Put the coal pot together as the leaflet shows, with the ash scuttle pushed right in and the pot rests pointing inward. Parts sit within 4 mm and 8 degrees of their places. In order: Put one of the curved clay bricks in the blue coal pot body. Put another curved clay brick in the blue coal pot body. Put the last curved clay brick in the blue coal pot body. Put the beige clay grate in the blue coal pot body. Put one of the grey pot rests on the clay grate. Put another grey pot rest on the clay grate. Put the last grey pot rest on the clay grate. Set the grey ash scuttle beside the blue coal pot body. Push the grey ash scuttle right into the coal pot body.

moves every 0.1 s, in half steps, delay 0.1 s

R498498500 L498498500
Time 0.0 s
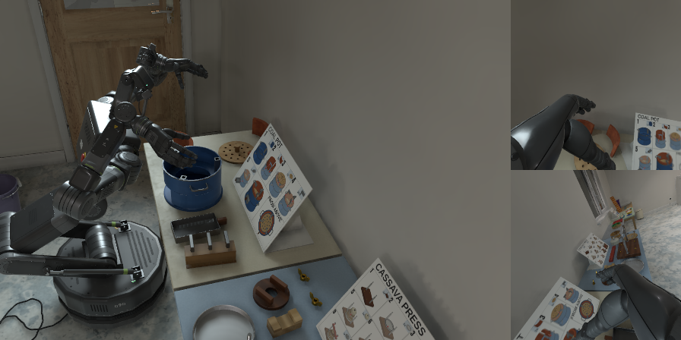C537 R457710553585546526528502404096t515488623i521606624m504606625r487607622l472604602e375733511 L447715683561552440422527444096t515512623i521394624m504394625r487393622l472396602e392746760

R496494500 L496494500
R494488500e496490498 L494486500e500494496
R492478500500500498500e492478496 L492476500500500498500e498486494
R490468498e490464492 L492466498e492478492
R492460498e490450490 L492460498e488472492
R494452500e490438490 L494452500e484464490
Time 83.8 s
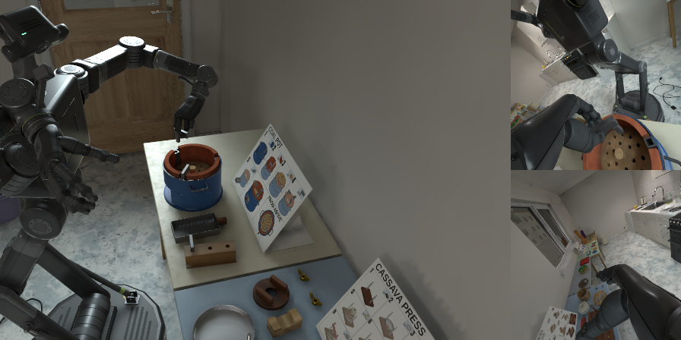C537 R436632413589546492490502401096t515488623i521606624m504606625r487607622l472604602e338638398 L443735612491599491559512580008t515465624i523443626m506442625r490458556l478458551e394676656

L479558542502524502500
L490552522502514502500
L498534506
L500516500
hold
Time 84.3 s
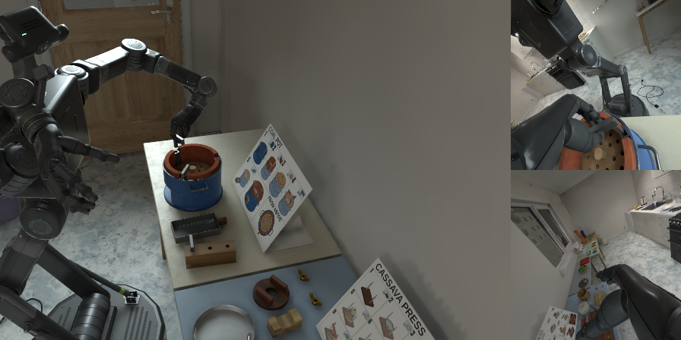C537 R436632413589546492490502401096t515488623i521606624m504606625r487607622l472604602e338638398 L440745618489599493567512573008t515465624i523443626m506442625r490458556l478458551e395679655

hold
L502498500
L502502500502496500500
L504512500500490502500
L504520498498484504500
L504522498498484506500
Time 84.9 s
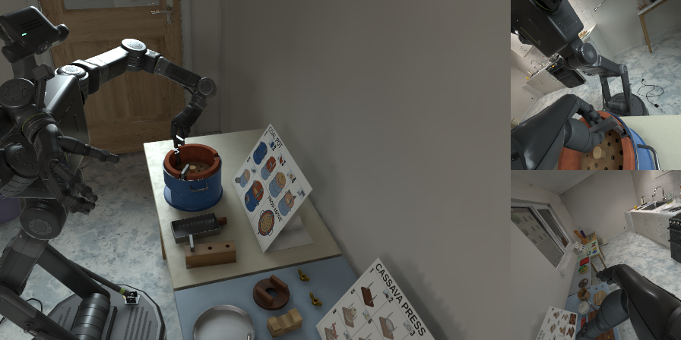C537 R436632413589546492490502401096t515488623i521606624m504606625r487607622l472604602e338638398 L440747618489599493564512575008t515465624i523443626m506442625r490458556l478458551e394680655

L504518498498490504500
L502514500t503485495i499510496r500499500
L500514500500498500500
L500514500
L500520500
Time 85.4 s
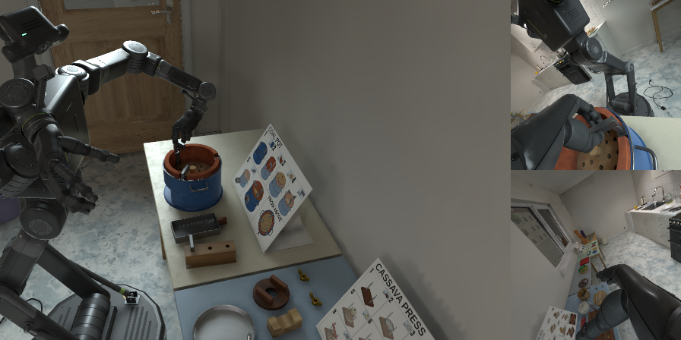C537 R436632413589546492490502401096t515488623i521606624m504606625r487607622l472604602e338638398 L440751618487599491559515579007t515465624i524444625m506442625r490457556l478458551e395681655

L502526500
L502530500
L502530500
L500526500
L500516500
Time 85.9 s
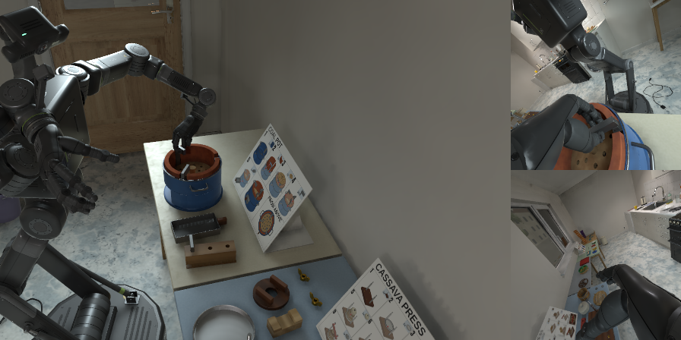C537 R436632413589546492490502401096t515488623i521606624m504606625r487607622l472604602e338638398 L440758618487599491559515579007t515465624i525444625m506442625r490457556l478458551e397684654

hold
hold
L500502500t502490497i498506498m500504498
Lt500498500i500501500m500501500
Lt500501500i500499500m500499500
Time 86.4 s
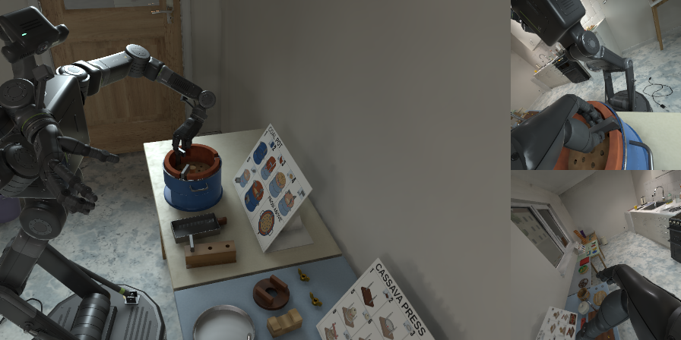C537 R436632413589546492490502401096t515488623i521606624m504606625r487607622l472604602e338638398 L440759618488599491559514579008t515466625i524443625m506442625r490457556l478458551e397684654

Lt500501500i500499500m500498500
Lt500502500i500498500m500498500
Lt500502500i500497500m500497500
Lt501503500i500496500m500497500
Li500496500r500501502l500501501
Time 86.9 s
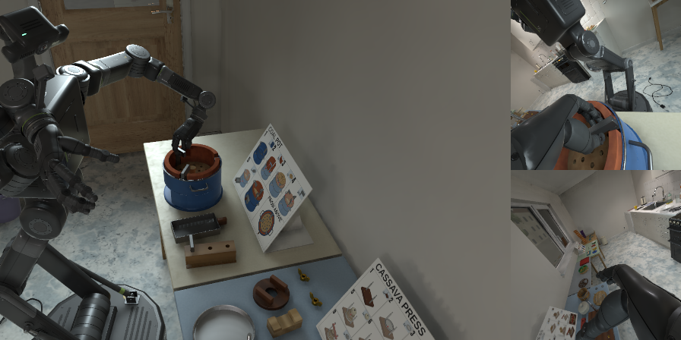C537 R436632413589546492490502401096t515488623i521606624m504606625r487607622l472604602e338638398 L440760618488599491559515579015t515469625i525440626m506438625r490457556l478458551e397684654

Lr500503503l500502504
Li499498500r500503504l501503504
Lr500501506l501502505
Lr500500505l500500503
Lr500501503l500500503
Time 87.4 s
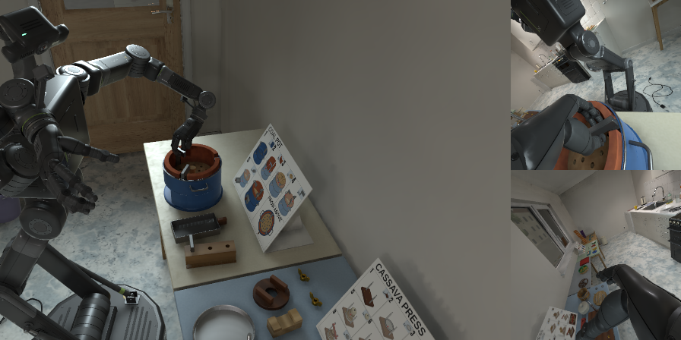C537 R436632413589546492490502401096t515488623i521606624m504606625r487607622l472604602e338638398 L440760618488599491559515579019t515470625i524436626m506437625r490460563l478461557e397684654

Lr500500502
Lr500500502l501500502
hold
hold
Ll500500501
L502498498
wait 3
L502476498t500503500i500497500m500496501e500486502
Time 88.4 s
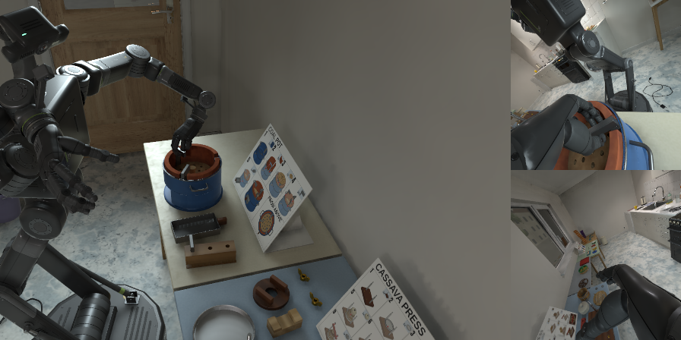C537 R436632413589546492490502401096t515488623i521606624m504606625r487607622l472604602e338638398 L440760618488599491559515579019t515470625i524436626m506437625r490460566l479461560e397684654

L502454496500502500500t500505500i500494500m500494501
L504438486496506498500t500505500i500495500m500494500
L507444472490514496500
L511462452482522494500
L515486434476528493500
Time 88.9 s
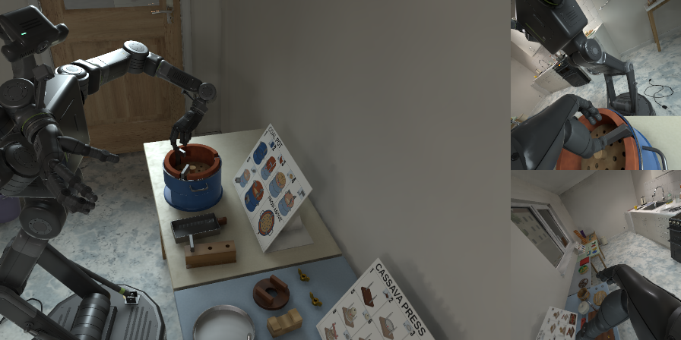C537 R436632413589546492490502401096t515488623i521606624m504606625r487607622l472604602e338638398 L441748613490599486566517573030t515475625i524431626m506431625r490460566l479461560e397681654

L520500418474532491500
L524504407476532491500e559516465
L532502395480526492500e565516457
L539502387486520494500e573516448
L543500383490512496500e571518442
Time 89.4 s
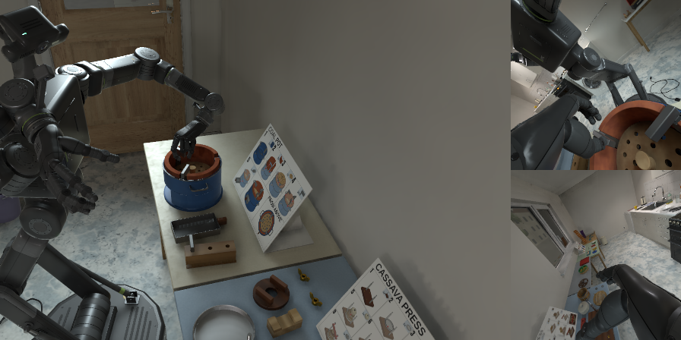C537 R436632413589546492490502401096t515488623i521606624m504606625r487607622l472604602e338637398 L448748589491595471582524552030t515475625i524431626m506430625r490460566l479461560e411685645

L543502383492508498500e571516436
L545500383494506498500
L545502383494506496500
L541506385492508494500
L533518385490510494500e554522415
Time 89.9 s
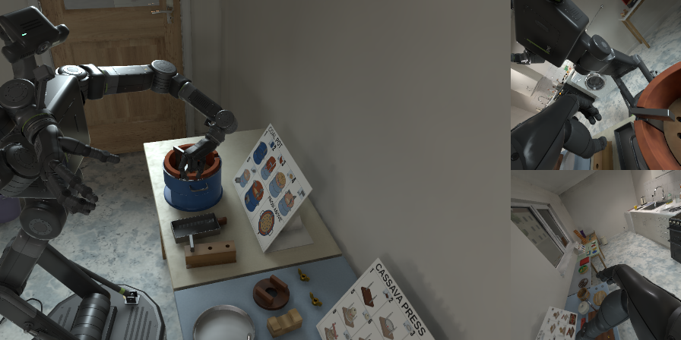C537 R436632412588546492490502401096t515488623i521606624m504606625r487607622l472604602e338638398 L458749561491594467586524545030t515475625i524431626m506430625r490460566l479461560e427689628

L521534388488514492500e548528413
L510550392486518490500e536536415
L496568400482522486500e524548421
L488576410480524486500e514552424
L486580428482522486500e506550432
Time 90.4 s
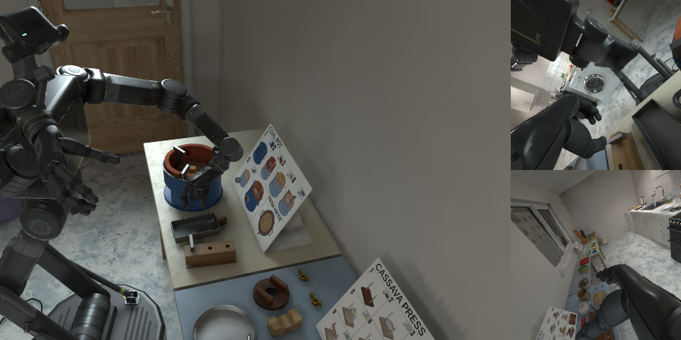C537 R436632412588546492490502401096t515488623i521606624m504606625r487607622l472604602e338638398 L461762534493590457594521528030t515475625i524431626m506430625r490460566l479461560e436699608

L487580446484518490500e497550440
L493568468490510492500e495538456
L496552486
L500528498
hold
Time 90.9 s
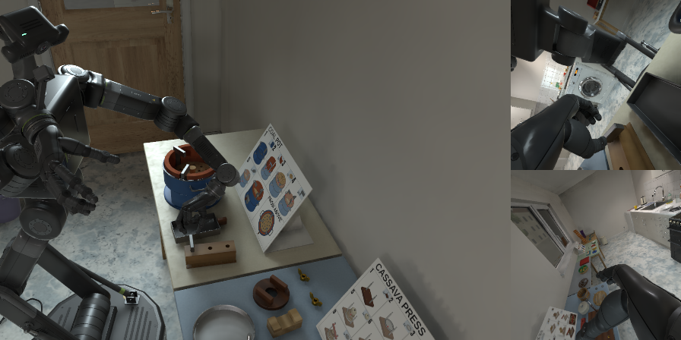C537 R436632412588546492490502401096t515488623i521606624m504606625r487607622l472604602e338637398 L459777526494587451597517519030t515475625i524431626m506430625r490460566l479461560e435707597

L500500502
hold
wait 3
L498498504
hold
hold
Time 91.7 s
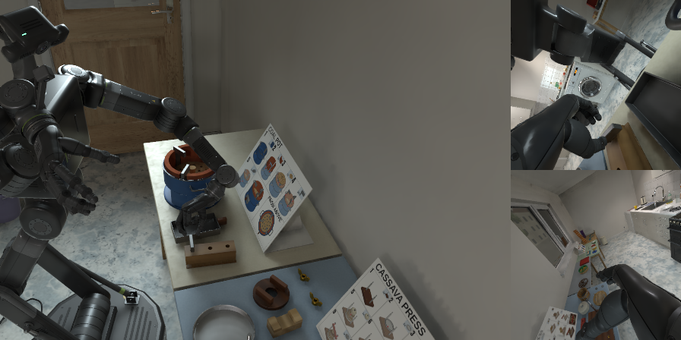C537 R436632412589546492490502401096t515488623i521606624m504606625r487607622l472604602e338637398 L459777526494587451597517519030t515475625i524431626m506430625r490460566l479461560e435707598

hold
L500512500
L500524498
L500534498
L502534498498500500500
L500532496
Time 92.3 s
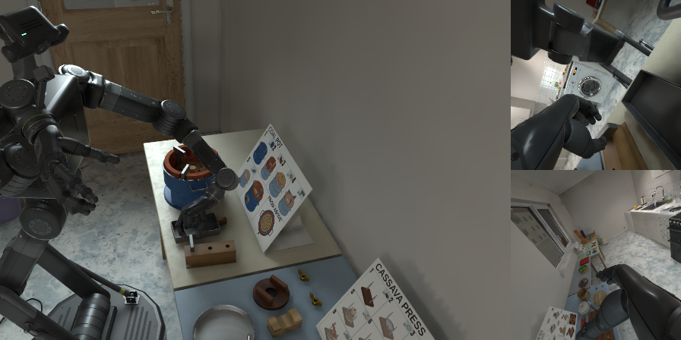C537 R436632412588546492490502401096t515488623i521606624m504606625r487607622l472604602e338637398 L459782526494587451597517519030t515475625i524431626m506430625r490460566l479461560e434711594

L500526496
L500516498
L502506500500500500500
hold
L500500502t500501500
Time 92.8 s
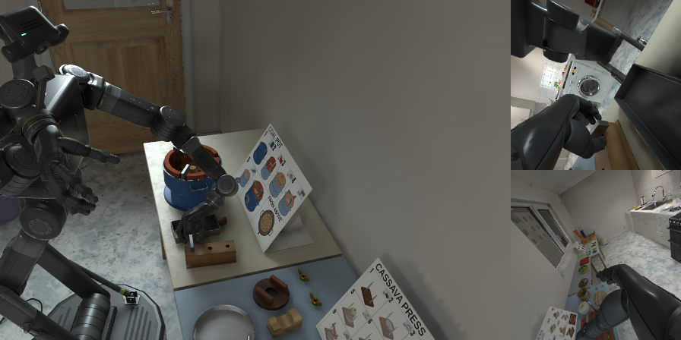C537 R436632412589546492490502401096t515488623i521606624m504606625r487607622l472604602e338637398 L459786525494587451597517519029t515475624i524431626m506430625r490460566l479461560e434713591

hold
Lt500495500i500506500m500505500
hold
Li500506500m500505500
Lt500495500i500506500m500505500
Lt500496500i500506500m500505500
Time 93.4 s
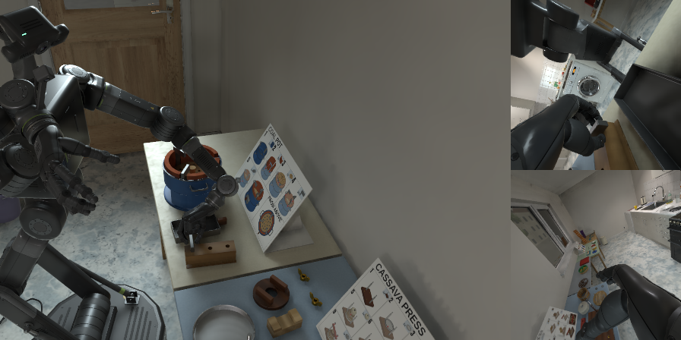C537 R436632412588546492490502401096t515488623i521606624m504606625r487607622l472604602e338637398 L459786525494587451597517519019t515470624i524437626m506436625r490460566l479461560e434713591

Lt500496500i500506500m500505500
Lt500495500i500506500m500505500
Lt500495500i500503500m500505500
Lt500497499i499503499m500501499
Lt501491497i499505498m499503498r500500498l500500498
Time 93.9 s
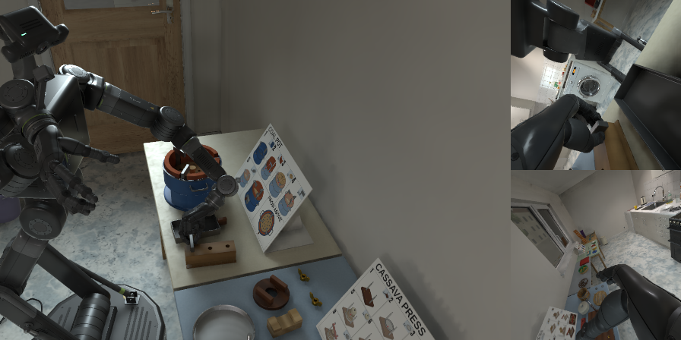C537 R436632412589546492490502401096t515488623i521606624m504606625r487607622l472604602e338637398 L459786525494587451597518519009t515466625i524443626m507441626r490460566l479461560e434713591

Lt502485494i498508496m499506496r500500497
Lt502484494i498508497m499507497l501500497
L500488500t502484495i498509497m500508497r500500497
L500470502r500500497l501499498
L500452502i499510497l501500498e511472526
